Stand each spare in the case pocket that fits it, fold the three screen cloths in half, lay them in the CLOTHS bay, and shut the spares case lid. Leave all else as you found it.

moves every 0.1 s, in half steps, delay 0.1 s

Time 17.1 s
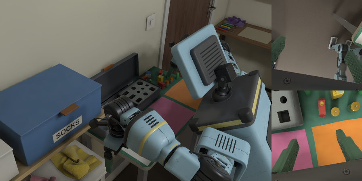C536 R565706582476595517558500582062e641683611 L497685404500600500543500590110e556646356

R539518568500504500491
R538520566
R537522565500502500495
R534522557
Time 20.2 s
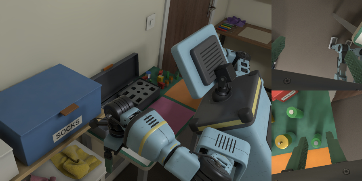C536 R580733619476596518560500580028e669694608 L497685404499600500543500590110e556646356

R500500500500500500494
R500500500500500500494
hold
R500500500500500500494
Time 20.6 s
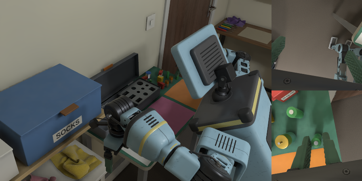C536 R580733619476596518560500580022e669694608 L497685404499600500543500590110e556646356

hold
R500500500500500500494
hold
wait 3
R500482500
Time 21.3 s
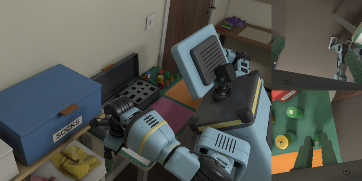C536 R580733619476596518560500580016e669694608 L497685404499600500543500590110e556646356

R500464500
R500446500
R500438500
R496434498
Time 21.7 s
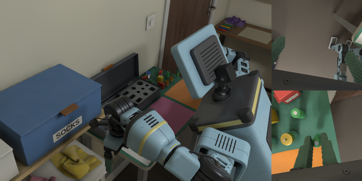C536 R580724619476596518560500580016e667693608 L497685404499600500543500590110e556646356

R494438495e476482505
R485448487e472480506 Le502494499
R473460475
R457474460
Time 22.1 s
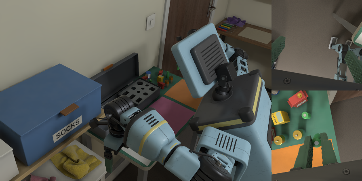C536 R578712617476596518560500580016e660690610 L497685404500600500543500590110e556645356

R442486446
R433496438e428482505
R429500436e421480502
R429498436e422482499
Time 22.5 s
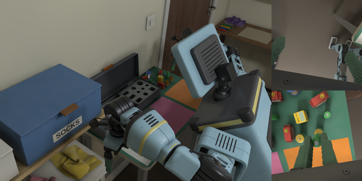C536 R565709606477596518560500580016e645686611 L497685404500600500543500590110e556645356

R430500435e424484495
R430500435
R430500435
R430500435
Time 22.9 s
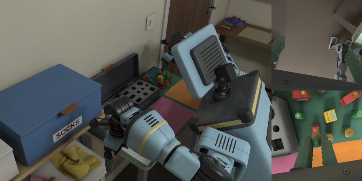C536 R550709592477596518560500580016e627683609 L497685404499600500543500590110e556646357

R429502433
R430500435
R429500436
R429500436e425482461
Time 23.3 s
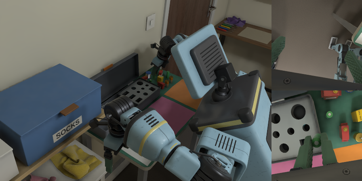C536 R533709576477596518560500580016e609680603 L497685404499600500543500590110e556646357

R430502435
R435502439
R442510446
R463520468
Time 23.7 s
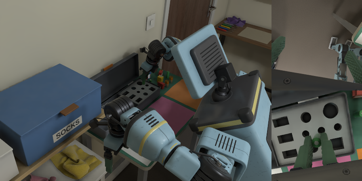C536 R520710564477596518560500580016e594678593 L497685404499600500543500590110e556646357

R485530487
R499530498
R502526499
R500514500
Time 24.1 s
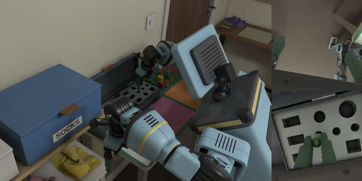C536 R517716561476595518560500580016e592681593 L497685404499600500543500590110e556646356

hold
hold
hold
R500502500
R501504502
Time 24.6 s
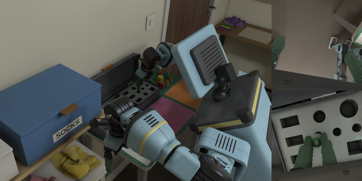C536 R517717561476595518560500580016e592681593 L497685404499600500543500590110e556646356

R501504502
R501506502
R500506500
R500508500
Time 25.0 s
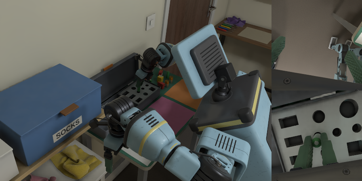C536 R517718561476595518560500580016e593682593 L497685404499600500543500590110e556646356

R500508500
R501508502
R500508500
R500510500
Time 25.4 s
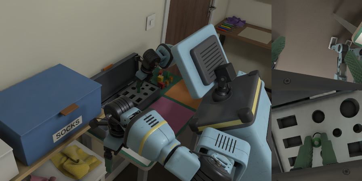C536 R517720562476595518560500580016e593683593 L497685404499600500543500590110e556646356

R500510500
R498510501
R500512500
R500514500
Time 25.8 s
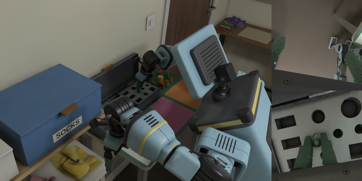C536 R517723561476595518560500580016e593684594 L497685404499600500543500590110e556646356

R500510500
R500508500
hold
hold
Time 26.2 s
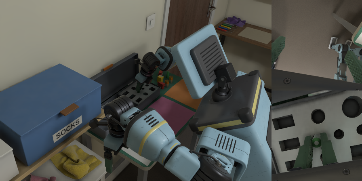C536 R517724562476595518560500580016e593685594 L497685404499600500543500590110e556646356

hold
R500500500500500500515
hold
hold
hold
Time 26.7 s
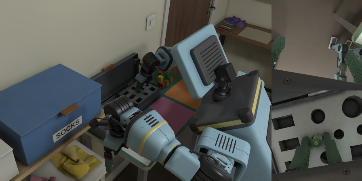C536 R517724562476595518560500580031e593685594 L497685404499600500543500590110e556646356

hold
hold
R500488500
R500476500
R503464500
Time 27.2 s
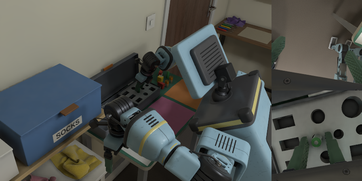C536 R517721562476595518560500580031e593684594 L497685404499600500543500590110e556646356

R505458504
R517454515
R530460530
R546478550
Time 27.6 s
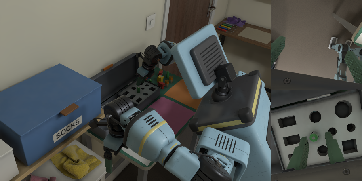C536 R520713565476595518560500580031e596680595 L497685404500600500543500590110e556646356

R557496568
R563504575e578506543
R563506575
R563504575
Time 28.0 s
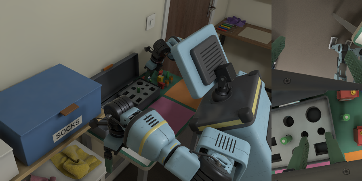C536 R533712580476595518560500580031e612681604 L497685404499600500543500590110e556646356

R561506577
R561506577
R561506574
R563504575
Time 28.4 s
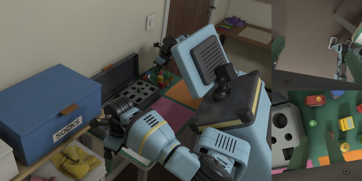C536 R548714598476595518560500580031e629685610 L497685404500600500543500590110e556646356

R561504577500500500503
R561504577
R559506574
R555512569
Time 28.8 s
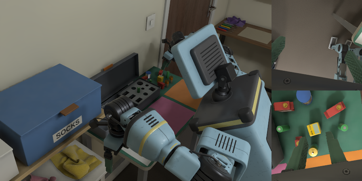C536 R561715614476595517560501580034e645689611 L497685404499600500543500590110e556646356

R545520559
R525532539
R506540521e517506499
R497548510e510504500
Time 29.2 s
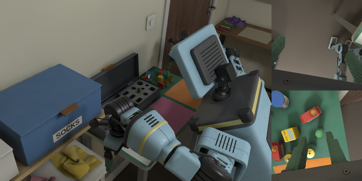C536 R566721622476596517560500580034e653691611 L497685404499600500543500590110e556646356

R495546504
R497542502
R498534501
R500526500
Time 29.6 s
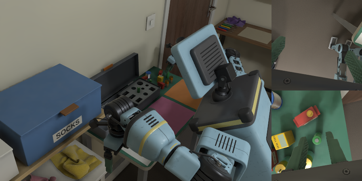C536 R565730622476596518560500580034e654693611 L497685404499600500543500590110e556646356

R502520499
hold
hold
hold
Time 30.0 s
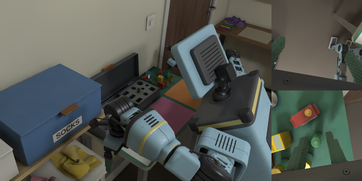C536 R565733622476596518560500580034e654693611 L497685404499600500543500590110e556646356

R500500500500500500494
hold
R500500500500500500494
hold
R500500500500500500494
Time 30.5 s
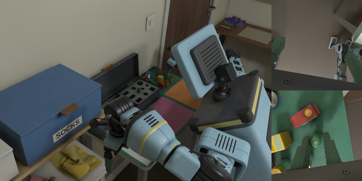C536 R565733622476595518560500580024e654693611 L497685404499600500543500590110e556646356

hold
R500500500500500500494
hold
hold
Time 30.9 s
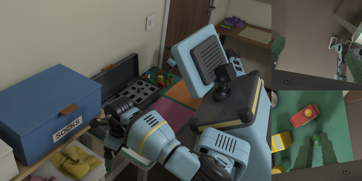C536 R565733622476595518560500580016e654693611 L497685404499600500543500590110e556646356

hold
R500500500500500500494
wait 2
R500486500
R500470500
R499456498
R500448500
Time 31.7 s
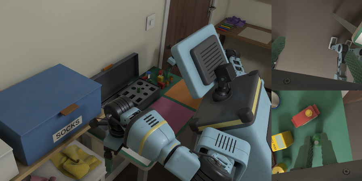C536 R565729622476595518560500580016e653692611 L497685404499600500543500590110e556646356

R500440500
R497436500
R495436494
R490440487
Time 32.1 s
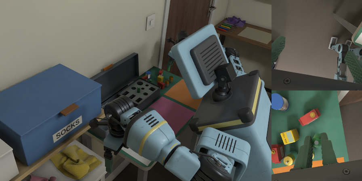C536 R565714622476595518560500580016e650689611 L497685404499600500543500590110e556646356

R472460466e462478499
R455482444e449480499
R442494431e442480496
R440500428e436488496
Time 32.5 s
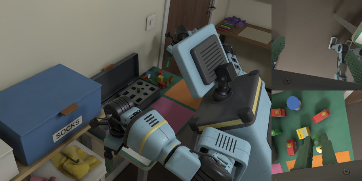C536 R556708611476596518560500580016e640685611 L497685404500600500543500590110e556646356

R440500425500500500500e431490492
R441502426e432490489
R441500426e428488485
R441500426e426482479
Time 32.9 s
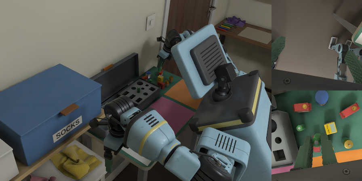C536 R543708595477596518560500580016e625683608 L497685404499600500543500590110e556645356

R441500426
R439498426
R439500426
R444502430
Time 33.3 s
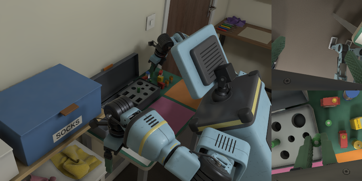C536 R530708579477596518560500580016e608680602 L497685404499600500543500590110e556646357

R456510446
R470518460
R484526479
R495530494
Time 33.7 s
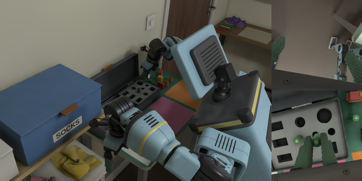C536 R523711570477596518560500580016e600680598 L497685404499600500543500590110e556646357

R500528500
R501524502
R500512500
R500504500
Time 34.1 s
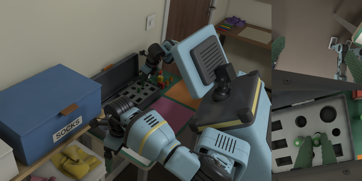C536 R523717570476595518560500580016e600683599 L497685404499600500543500590110e556646357

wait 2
R500502500
R500504500
R500506500
R500506500
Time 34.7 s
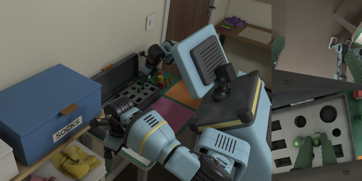C536 R523717570476595518560500580016e600683599 L497685404499600500543500590110e556646357

R500508500
R500508500
R502508499
R502508499
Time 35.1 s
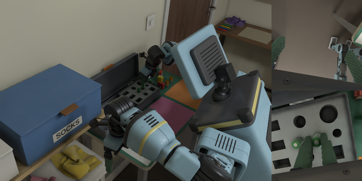C536 R523719570476595518560500580016e601684599 L497685404499600500543500590110e556646357

R500508500
R500508500
R500510500
R500512500
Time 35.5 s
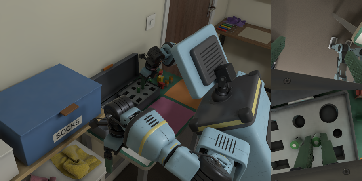C536 R523721570476595518560500580016e601685599 L497685404499600500543500590110e556646357

R500512500
R500512500
R500510500
R500508500
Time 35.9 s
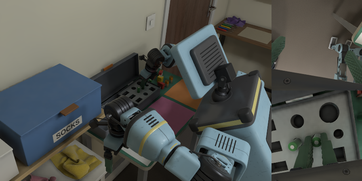C536 R523724570476595518560500580016e601686599 L497685404499600500543500590110e556646357

hold
hold
hold
R500500500500500500514
hold
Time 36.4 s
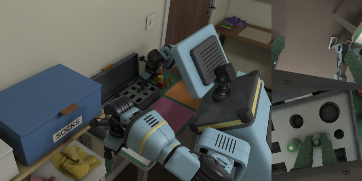C536 R523724570476595518560500580018e601686599 L497685404499600500543500590110e556646357

hold
hold
hold
hold
R500488500
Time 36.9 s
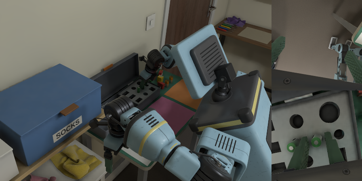C536 R523724570476595518560500580030e601686599 L497685404499600500543500590110e556646357

R500476500
R501462502
R506456505e503474498
R516456518e518474507
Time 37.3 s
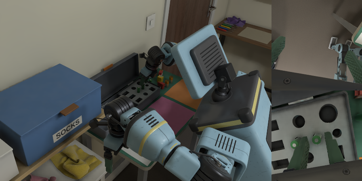C536 R524716571476595518560500580030e601683599 L497685404499600500543500590110e556646356

R528464537
R539486561
R545506579500500500503
R544520584
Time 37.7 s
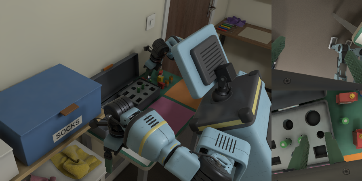C536 R531713583476595518560500580031e611682604 L497685404500600500543500590110e556646356

R537526575
R520536550
R505544526
R496548511
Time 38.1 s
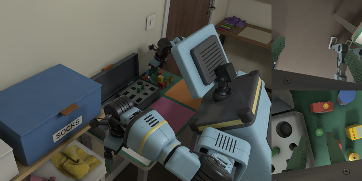C536 R536722594476595518560500580033e620687608 L497685404499600500543500590110e556646356

R495550506
R497544502
R498536501
R500528500
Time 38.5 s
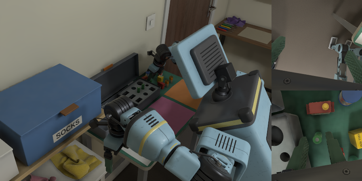C536 R536730595476595518560500580033e621691608 L497685404499600500543500590110e556646356

R500520500e500500500
R500510500
hold
hold
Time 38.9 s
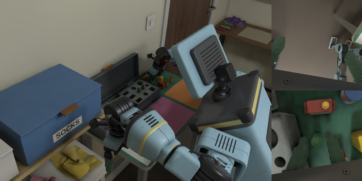C536 R536733595476595518560500580033e621691609 L497685404499600500543500590110e556646356

R499500498500500500494
hold
R500500500500500500494
hold
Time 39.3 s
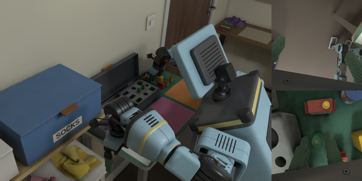C536 R536733595476595518560500580021e621691609 L497685404499600500543500590110e556646356

R500500500500500500494
hold
R500500500500500500494
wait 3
R500486500
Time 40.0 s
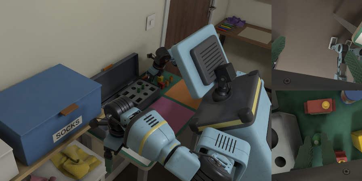C536 R536733595476595518560500580016e621691609 L497685404499600500543500590110e556646356

R500470500
R500454500
R500448500
R500442500
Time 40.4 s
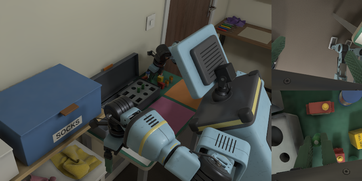C536 R536726595476595518560500580016e620688608 L497685404499600500543500590110e556646356

R500440497
R495444484
R486456465
R477476440
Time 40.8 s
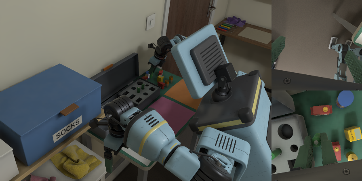C536 R535713593476595518560500580016e616683606 L497685404499600500543500590110e556646356

R473494425e453484478
R478510439e465490484
R488520464
R495526486
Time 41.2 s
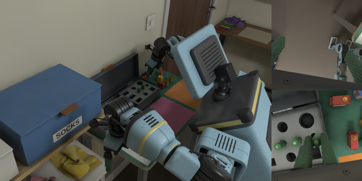C536 R530714579476595518560500580016e609682603 L497685404499600500543500590110e556646356

R500524497
R500512500
R500504500
hold
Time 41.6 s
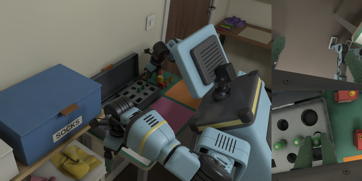C536 R530717579476595518560500580016e609683603 L497685404499600500543500590110e556646356

hold
R500502500
R500504500
R501506502
R501506502
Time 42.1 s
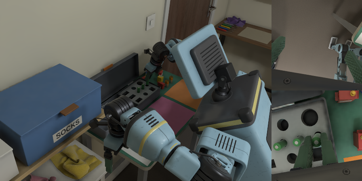C536 R530718579476595518560500580016e609684603 L497685404499600500543500590110e556646356

R500506500
R499506498
R500508500
R500508500
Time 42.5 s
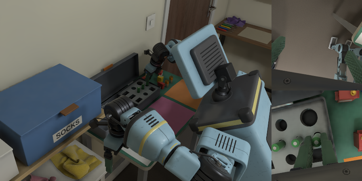C536 R530719579476595518560500580016e609684604 L497685404499600500543500590110e556646356

R500508500
R500510500
R500512500
R500512500
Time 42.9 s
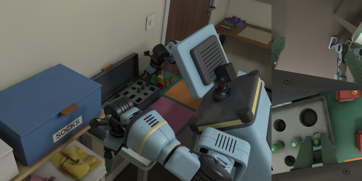C536 R530721579476595518560500580016e609685604 L497685404499600500543500590110e556646356

R500512500
R500512500
R500510500
R500508500
